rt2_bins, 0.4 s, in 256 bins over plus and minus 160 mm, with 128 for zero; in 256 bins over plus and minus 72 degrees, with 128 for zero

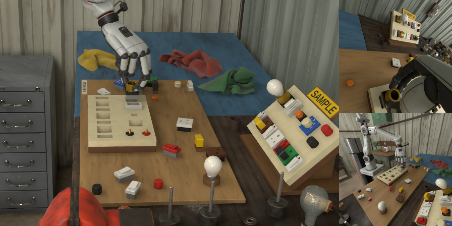R 615 -5 109, 1 0 -100, 51 -86 0, 28, tips 21 42 176, 33 91 178, 8 91 178, -15 60 80, -31 59 72. Base. Camera 56 -1556 755, 37 83 -41, 92 -38 6

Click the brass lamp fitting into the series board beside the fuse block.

0 128 129 126 127 128 128 230 128 128 128 128 128 128 128 128 128 128 129 127 128 128 128 128 128 128
